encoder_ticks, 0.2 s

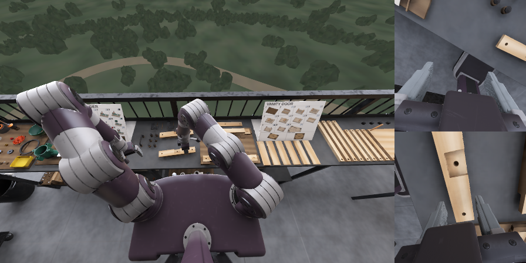R joints -37 73 -6 96 0 17 -60, 402 68 66, 1 0 -100, 99 12 1, 53. L joints 37 23 29 117 1 10 -18, 295 362 193, 0 -1 -100, 34 -94 1, 94. Torso joints 820. Base. Camera 12 1 902, 53 -2 -85, -3 -100 0
1629,2878,1984,3136,2046,2237,1367,53,2464,2310,2383,3385,2064,2163,1844,94,820,0,0,2048

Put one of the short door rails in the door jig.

1629,2916,1991,3104,2045,2220,1369,53,2464,2310,2383,3385,2064,2163,1843,94,820,0,0,2048
